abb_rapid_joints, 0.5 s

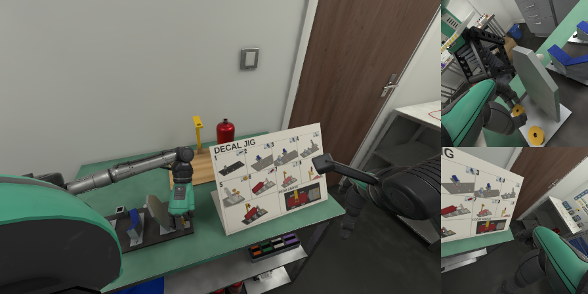R joints 38 23 -38 129 18 -112 48, 424 -75 236, 0 0 -100, 100 0 0, 96, tips 15 -12 123, 21 106 124, 4 106 125, -13 107 122, -28 104 102. L joints 23 62 -36 98 91 -105 -127, 306 330 45, -1 0 -100, 88 47 -1, 23, tips 24 -30 124, 23 -70 126, 5 -67 125, -10 -42 56, -22 -42 52. Torso joints 332. Base. Head 30 34. Camera 97 44 583, 69 41 -60, 50 -87 -2
T_ROB_R: MoveAbsJ [38.2,22.7,-38.2,128.5,18.1,-111.9,47.8], vmax, fine, tool0;
T_ROB_R: g_MoveTo 96.0;
T_ROB_R: Set_thumb [15.0,-12.0,123.1];
T_ROB_R: Set_index [21.1,105.6,124.2];
T_ROB_R: Set_middle [4.0,106.3,125.3];
T_ROB_R: Set_ring [-12.5,106.7,121.6];
T_ROB_R: Set_little [-28.1,104.4,102.2];
T_ROB_L: MoveAbsJ [23.3,61.9,-36.3,97.8,91.4,-105.1,-126.5], vmax, fine, tool0;
T_ROB_L: g_MoveTo 22.9;
T_ROB_L: Set_thumb [23.8,-30.3,123.8];
T_ROB_L: Set_index [23.5,-69.7,125.5];
T_ROB_L: Set_middle [5.1,-66.7,124.8];
T_ROB_L: Set_ring [-10.0,-42.0,56.1];
T_ROB_L: Set_little [-22.3,-41.8,51.7];
Set_torso [331.9];
Set_base [0.0,0.0,0.0];
Set_head [29.8,34.4];

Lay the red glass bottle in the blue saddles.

T_ROB_R: MoveAbsJ [38.1,22.7,-38.3,128.5,18.0,-111.8,47.8], vmax, fine, tool0;
T_ROB_R: Set_thumb [14.9,-12.0,123.1];
T_ROB_L: MoveAbsJ [24.9,64.5,-35.1,101.0,95.1,-107.0,-123.9], vmax, fine, tool0;
T_ROB_L: g_MoveTo 38.2;
T_ROB_L: Set_thumb [15.8,-21.0,124.9];
T_ROB_L: Set_index [23.5,-73.1,125.6];
T_ROB_L: Set_middle [6.1,-73.7,124.8];
T_ROB_L: Set_ring [-9.9,-40.0,64.1];
T_ROB_L: Set_little [-21.1,-39.1,57.6];
